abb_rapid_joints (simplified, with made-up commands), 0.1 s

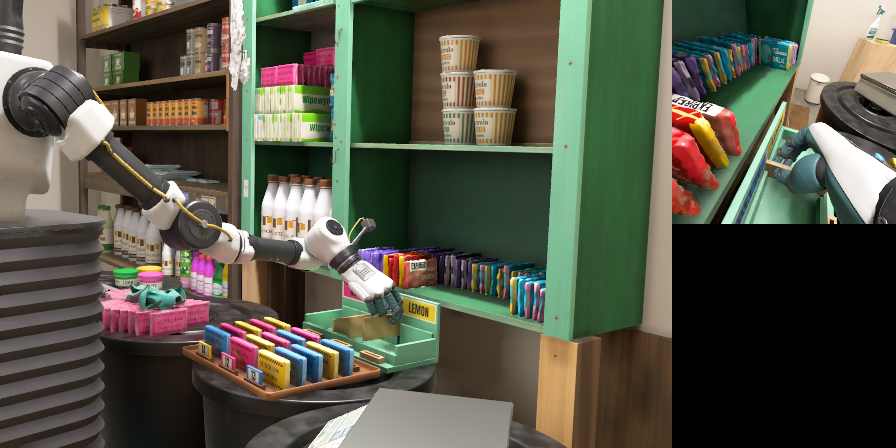R joints 46 12 40 -35 -64 119, 636 -481 719, 46 -12 -88, -25 -97 0, 1, tips 15 40 124, 25 55 125, 6 55 125, -10 43 56, -22 42 51. Torso joints 263. Base. Camera -635 -1417 1087, 75 65 -11, 66 -75 2
MoveAbsJ [46.2,12.4,39.6,-35.5,-64.1,119.1], v10, fine, tool0;
g_MoveTo 0.5;
Set_thumb [14.6,39.6,124.5];
Set_index [24.6,54.9,125.2];
Set_middle [6.4,55.3,124.7];
Set_ring [-10.5,42.8,56.3];
Set_little [-22.0,41.7,51.1];
Set_torso [262.8];
Set_base [0.0,0.0,0.0];

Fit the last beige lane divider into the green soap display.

MoveAbsJ [46.5,12.3,38.7,-35.8,-63.6,119.6], v40, fine, tool0;
g_MoveTo 0.0;
Set_thumb [17.2,60.6,116.3];
Set_index [22.1,45.3,121.3];
Set_middle [5.5,45.2,119.7];
Set_ring [-10.6,43.1,56.1];
Set_little [-21.4,41.3,51.2];
Set_base [0.1,0.1,0.0];
